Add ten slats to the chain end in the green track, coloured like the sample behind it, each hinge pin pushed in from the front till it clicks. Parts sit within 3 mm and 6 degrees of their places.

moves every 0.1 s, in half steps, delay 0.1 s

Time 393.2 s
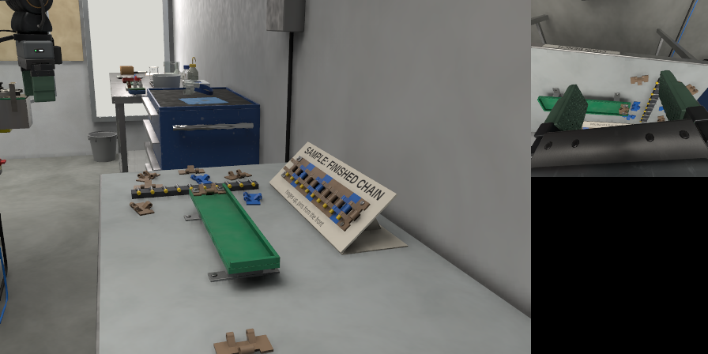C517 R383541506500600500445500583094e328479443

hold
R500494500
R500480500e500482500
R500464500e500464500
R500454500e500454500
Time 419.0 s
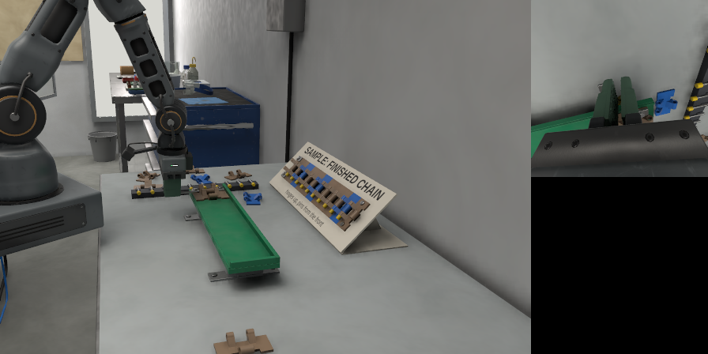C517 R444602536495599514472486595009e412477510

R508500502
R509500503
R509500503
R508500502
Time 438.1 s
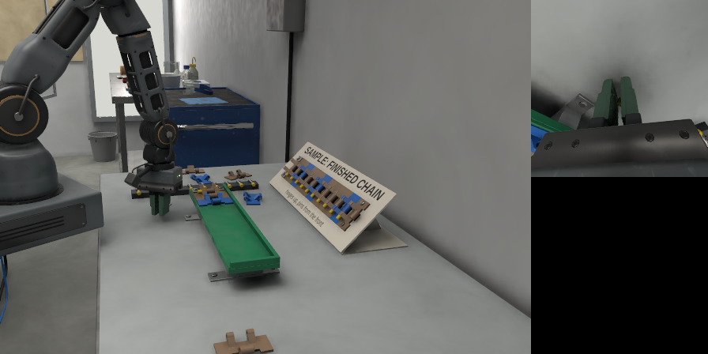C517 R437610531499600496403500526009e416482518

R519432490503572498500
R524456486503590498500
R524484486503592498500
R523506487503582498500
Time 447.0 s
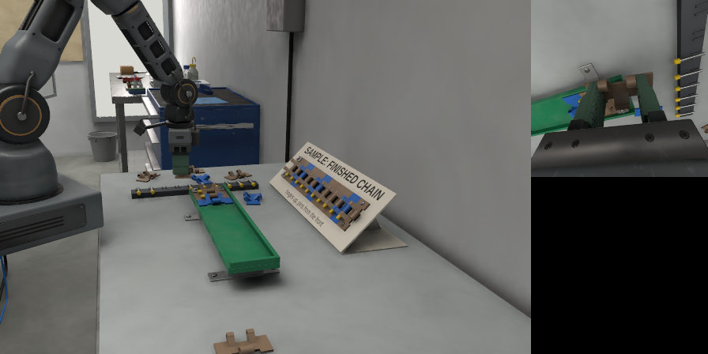C517 R449591548500600501497499600042e406476515

R572506409497608499500
R572510409499608498500
R570514410499604498500
R561518419500592500500
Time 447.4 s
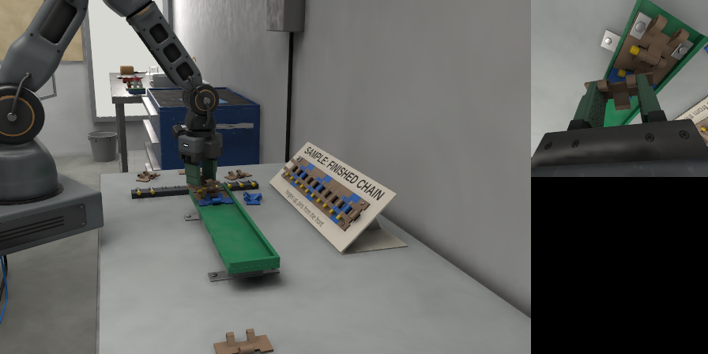C517 R464592529500600500569500572042e413477508

R552522434500578500500
R535526458499552498500
R518528476499528498500
R508518490
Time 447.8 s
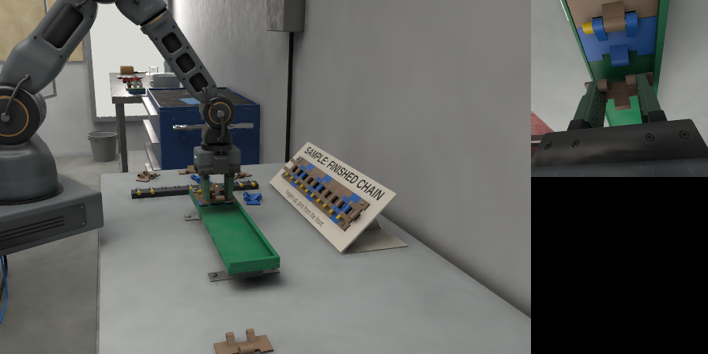C517 R473597517500600500595500531042e421481503

R503506498500504500500
hold
hold
R499508503
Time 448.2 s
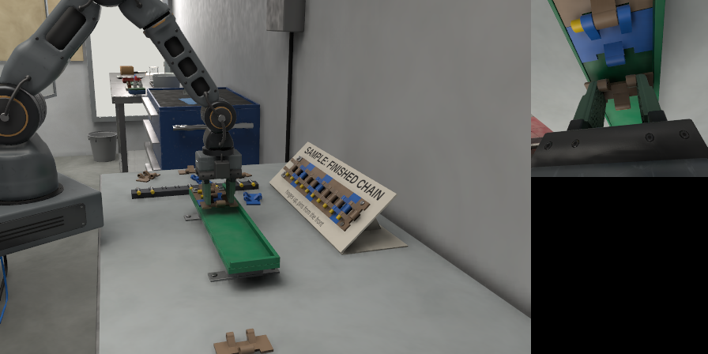C517 R474599516500600500596500528042e423482502

R500514507
R503514508498500501500
R503510508
R500508507
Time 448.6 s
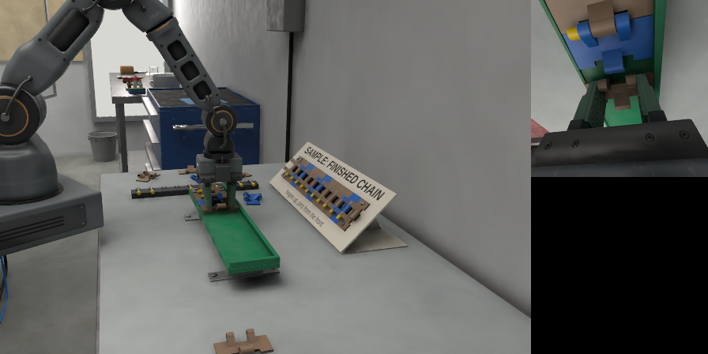C517 R474601517500600500596501528042e425484503

R499508510
R497506514
R495504515
R497502514
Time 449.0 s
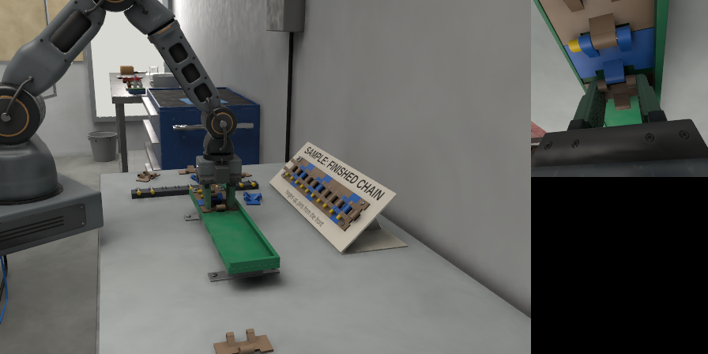C517 R474602519500600500596500528042e425485505

R498502508
R501502504
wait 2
R501502502500500500510
hold
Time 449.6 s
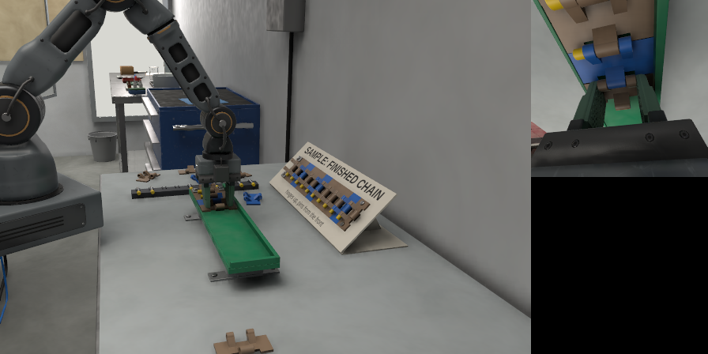C517 R473602521500600500596500528042e425485506

hold
hold
hold
hold
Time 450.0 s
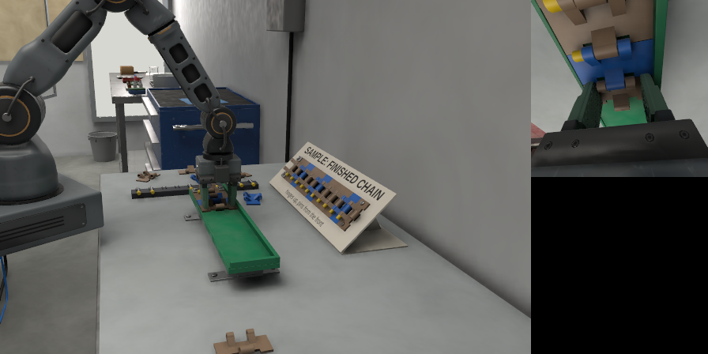C517 R473603521500600500596500528052e425485506

R500490500
R500470500
R492462506500484500500
R477472520500458500500
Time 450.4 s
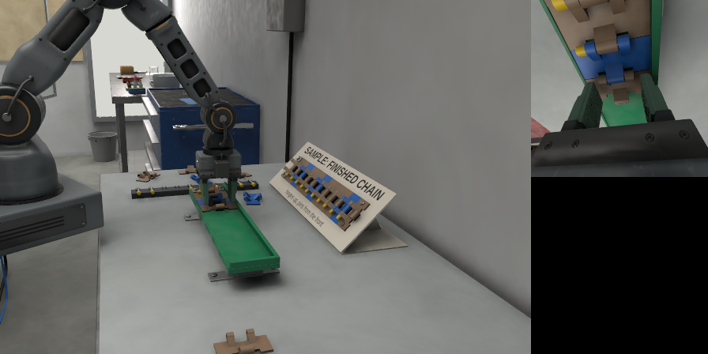C517 R473599521500600500596500529052e424483505

R463484534500432500478
R455488544500412500500
R447492547500402500500
R447494550501400502500
